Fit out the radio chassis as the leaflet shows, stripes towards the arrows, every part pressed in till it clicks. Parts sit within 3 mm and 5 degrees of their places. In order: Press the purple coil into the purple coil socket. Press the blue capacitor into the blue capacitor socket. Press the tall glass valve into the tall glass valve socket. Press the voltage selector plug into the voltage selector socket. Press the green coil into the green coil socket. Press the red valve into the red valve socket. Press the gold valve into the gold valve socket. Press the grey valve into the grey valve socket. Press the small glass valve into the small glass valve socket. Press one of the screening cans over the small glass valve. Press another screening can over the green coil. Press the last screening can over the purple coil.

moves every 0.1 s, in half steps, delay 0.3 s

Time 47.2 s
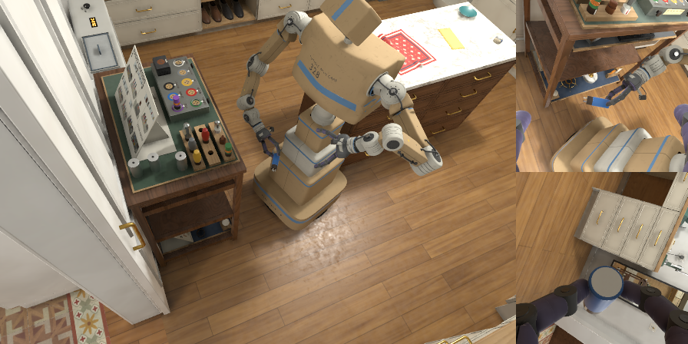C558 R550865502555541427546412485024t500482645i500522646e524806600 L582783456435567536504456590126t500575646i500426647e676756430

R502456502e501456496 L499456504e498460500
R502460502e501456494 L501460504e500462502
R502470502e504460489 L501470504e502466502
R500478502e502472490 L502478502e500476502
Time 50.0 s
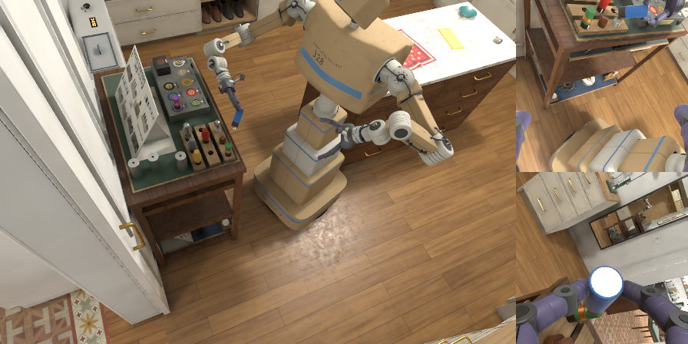C558 R496788509539528413466416457024t500482645i500522646e504772611 L582769456435567536504456590126t500575646i500426647e676742430

R409460543508532489500
R411462543506534489500
R415464546506534489500
R416464550506534489500
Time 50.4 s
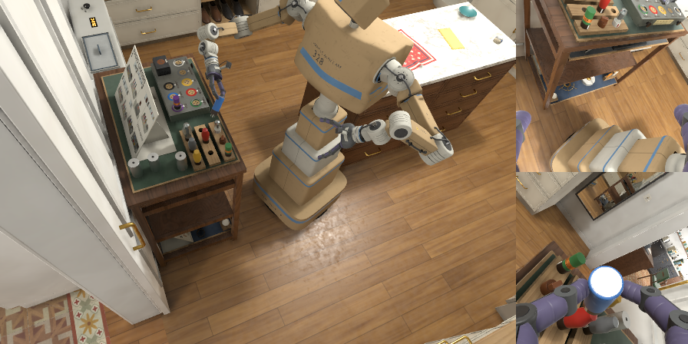C558 R475780517521532408449423461024t500482645i500522646e501765617 L582769456435567536504456590126t500575646i500426647e676742430

R418468551506534487500
R422472549504534487500
R425474548504534487500
R431478547504534487500
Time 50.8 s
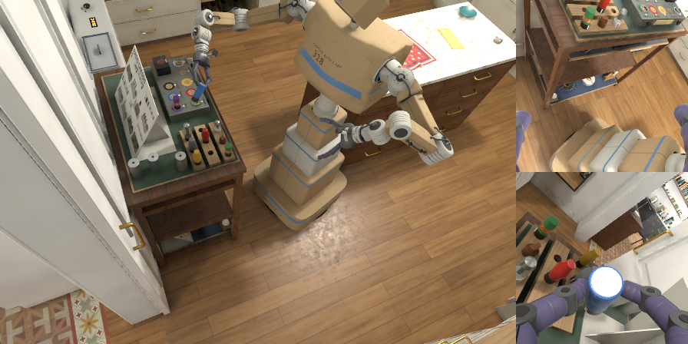C558 R458774526503535406436429471024t500482645i500522646e499761621 L582769456435567536504456590126t500575646i500426647e676742430

R435484547505534485500
R441488545503534482500
R446494543503532480500
R451500538503530480500
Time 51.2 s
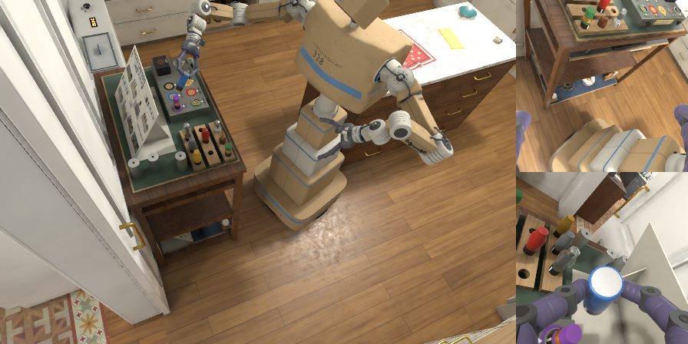C558 R440770538483539410422439488024t500482645i500522646e498756625 L582769456435567536504456590126t500575646i500426647e676742430

R458508531506530479500
R465512528506528477500
R474518522506526475500
R481526517506526475500
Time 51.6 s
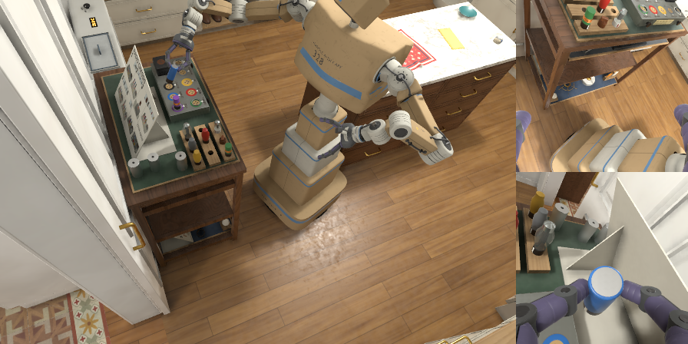C558 R428770546470545416413452505024t500482645i500522646e497752625 L582769456436567536504456590126t500575646i500426647e676743430

R490532508508524475500
R497540506511522471500
R504550501513520472500t500531483i500451468
R506560499512516476500
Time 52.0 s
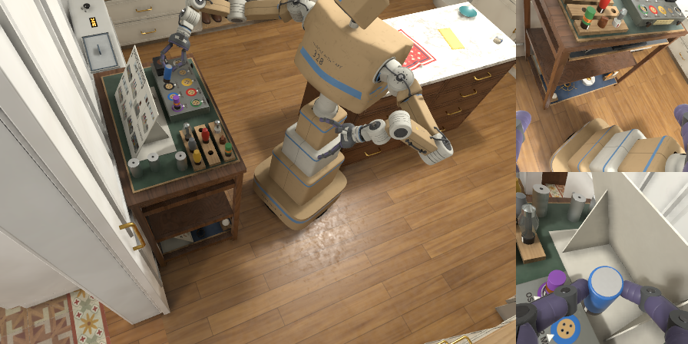C558 R423777550465555425407469520024t500482645i500522646e496751622 L582769456436567536504456590126t500575646i500426647e676743430

R504558501507512483500
R504546501504506490500
R504528503
hold
